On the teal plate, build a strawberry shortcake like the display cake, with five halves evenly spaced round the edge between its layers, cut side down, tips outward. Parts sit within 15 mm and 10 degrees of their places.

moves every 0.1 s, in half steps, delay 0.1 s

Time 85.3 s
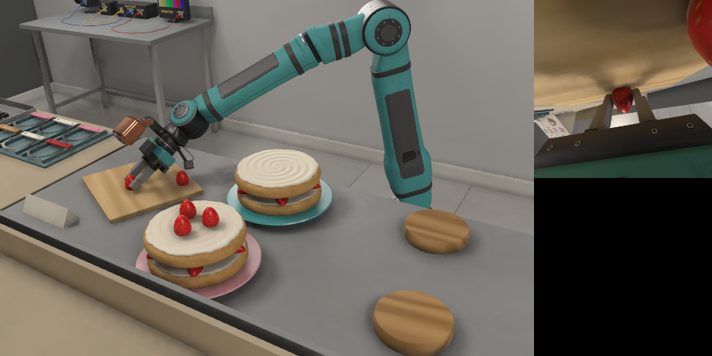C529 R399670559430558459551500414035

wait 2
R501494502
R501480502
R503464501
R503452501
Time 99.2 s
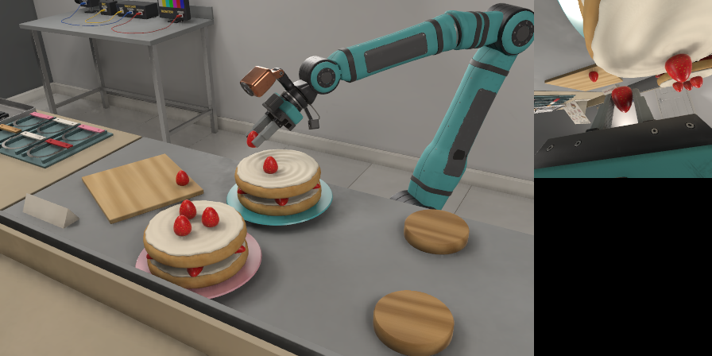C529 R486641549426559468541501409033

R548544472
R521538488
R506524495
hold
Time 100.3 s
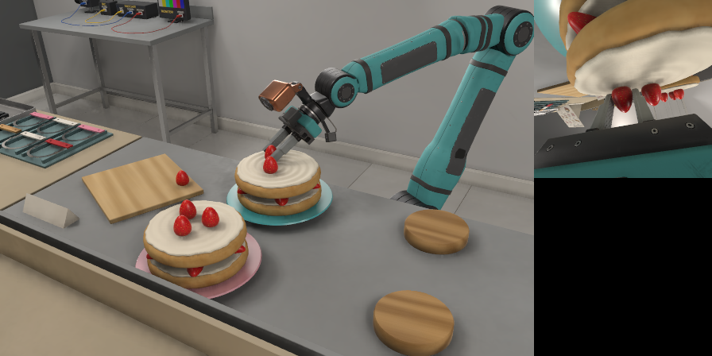C529 R492647545427559465543501410033

hold
hold
hold
R499500503499500498511
hold
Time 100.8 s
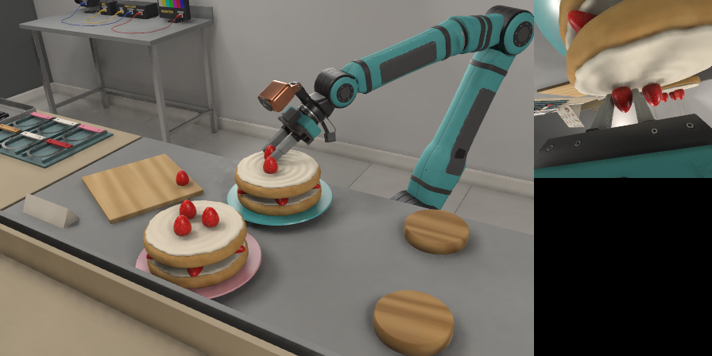C529 R492647545427559465543501410038

hold
R500498500500500500500
hold
hold
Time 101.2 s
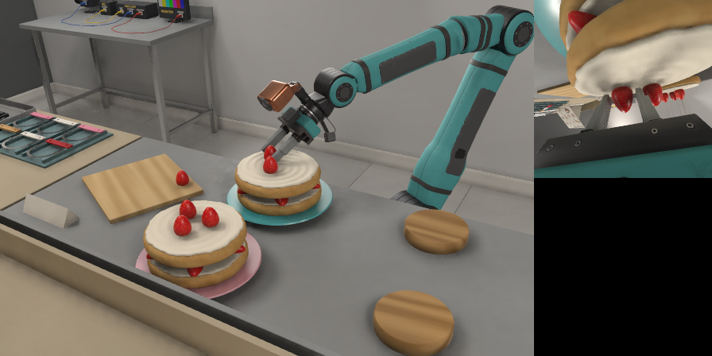C529 R492647545427559465543500410044

hold
R496470504
R484444508
R453432517500502500500
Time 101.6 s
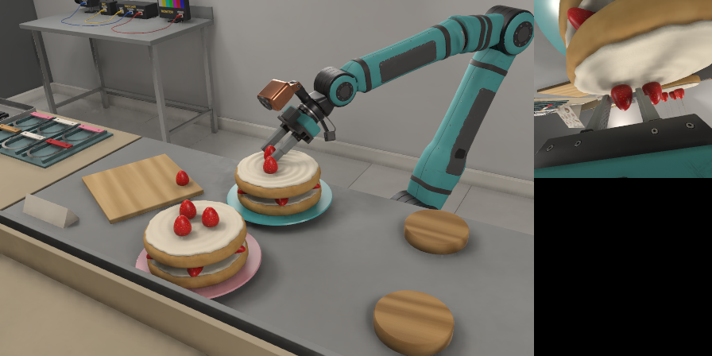C529 R491644546427559465543500410044

R418444527500504500500
R386470536
R369494543500506500500
R363518548500506500500
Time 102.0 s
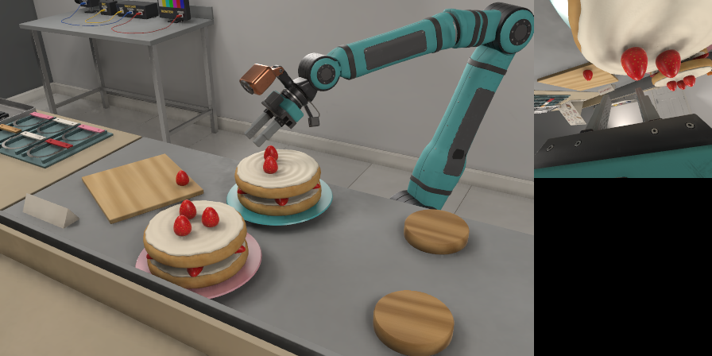C529 R477638550427559466542500409044

R363534548500506500500
R367546548500506500500
R371556546501506502500
R376566546501506502500
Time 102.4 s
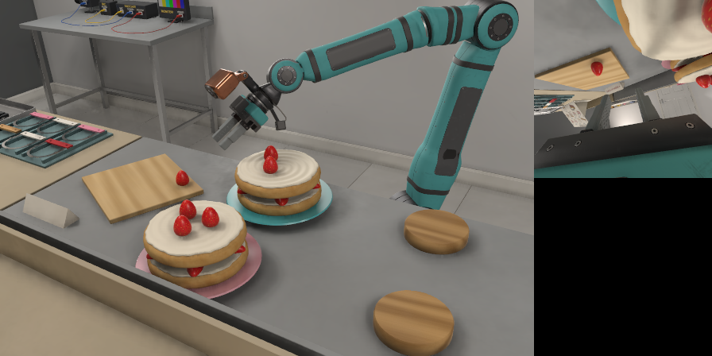C529 R456644557426560468539500408044

R381572543501506502500
R399574535
R419570525500504500500
R449550514
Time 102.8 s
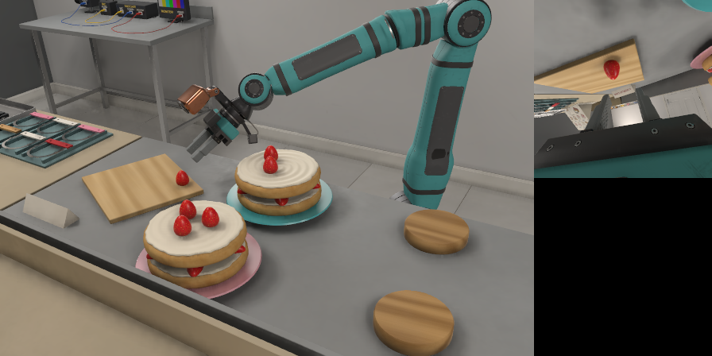C529 R439656563425559470537500407044

hold
R493508504
hold
hold
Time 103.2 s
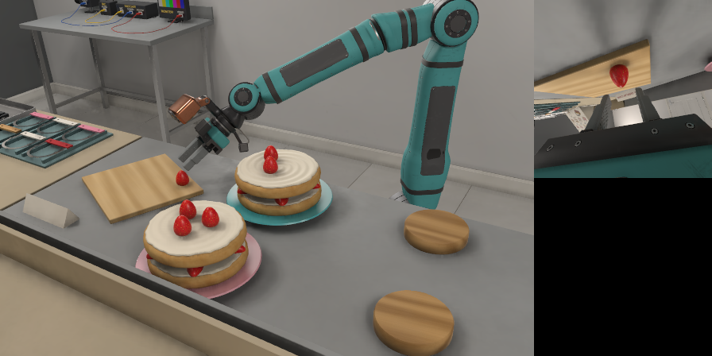C529 R435660564425560471536500407044

hold
hold
hold
hold
R504496500
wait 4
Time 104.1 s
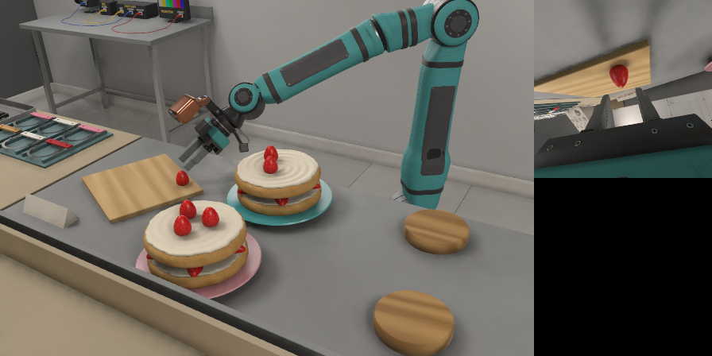C529 R435659563425560471536500407044

R497512499
R491528496
R486542494498500501500
R484548495
R489544496
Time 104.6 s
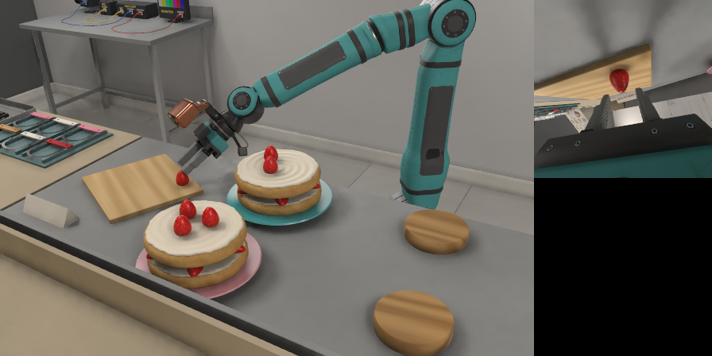C529 R434664562425559471536500407044

R495538498
R498524501
R501512502
hold
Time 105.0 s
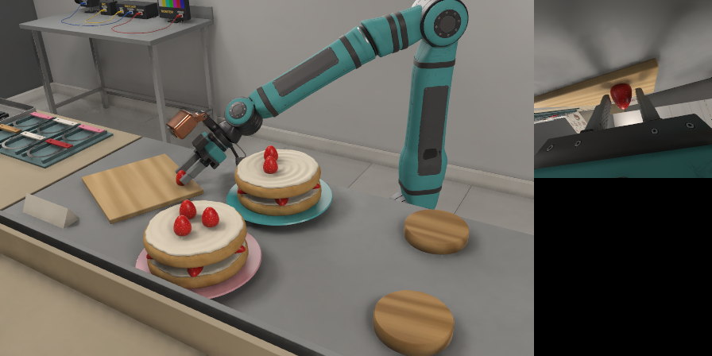C529 R432670562425559470536500407044

hold
hold
R503498501500500500497
R503498501500500500496
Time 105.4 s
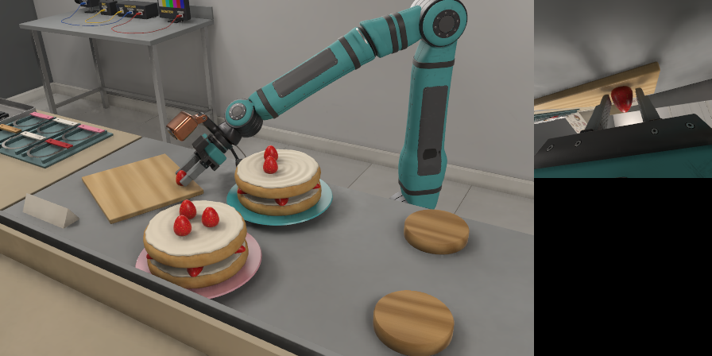C529 R432670562425559470536500407043

R503498501500500500497
hold
R503498501500500500497
hold
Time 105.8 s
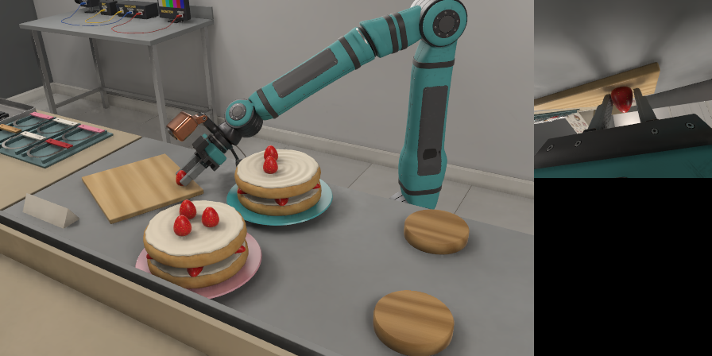C529 R432670562425559471536500407035

R503496501500500500497
hold
R501494502
R501480502
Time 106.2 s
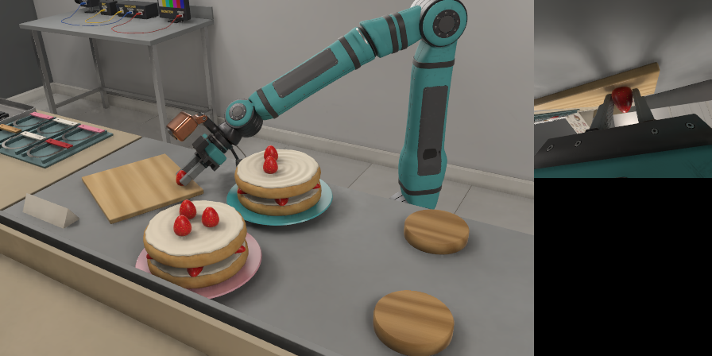C529 R432670562425559471536500407033

R501464502
R503452501
R503452501500500500497
R503462501500500500496
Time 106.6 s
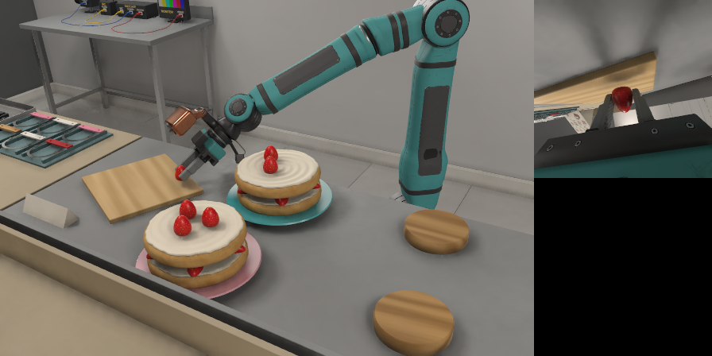C529 R432665562425559471536500407033

R503478501500500500508
hold
hold
hold
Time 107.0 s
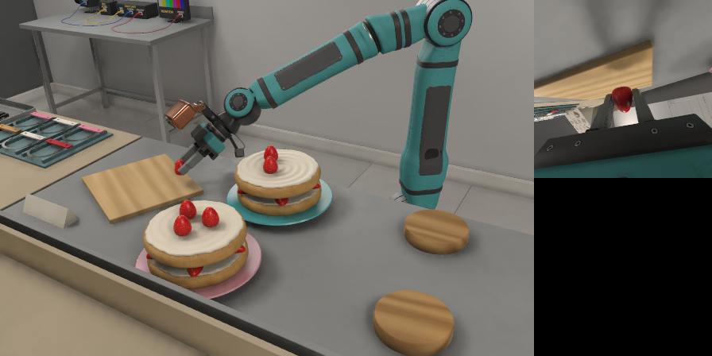C529 R432662562425559471536500407033

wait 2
R520474495
R543452488501498502500
R572426478499494503500
R595412471498492501500
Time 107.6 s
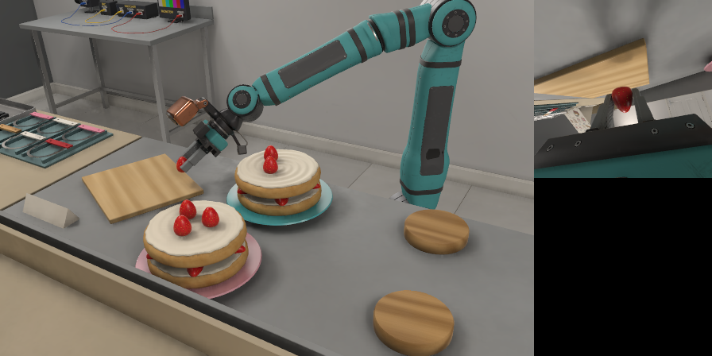C529 R437657560425559470537500407033

R608406466500492500500
R615406463500490500500
R622412462500490500500
R627420459499490498500
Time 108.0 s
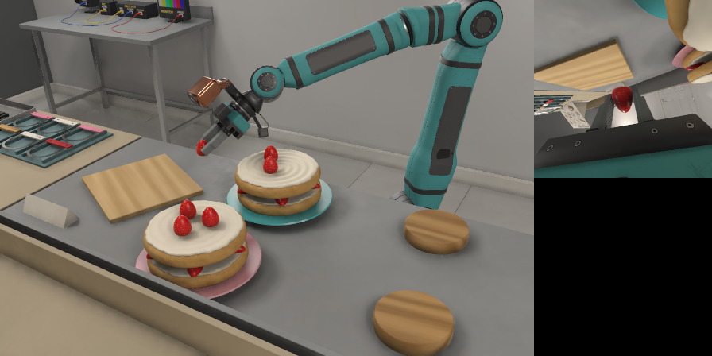C529 R454643554426559466542500409033

R633432458499490498500
R639446456499490498500
R643460456500490500500
R645474455500488500500
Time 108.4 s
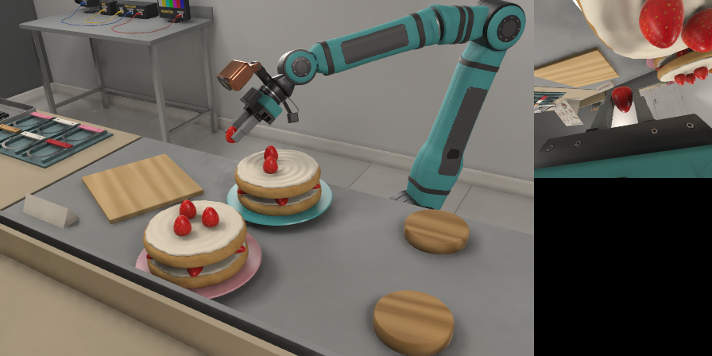C529 R475634547428559463546500411033

R645490455500488500500
R641508455499488498500
R624540461499490498500
R598570469499492498500
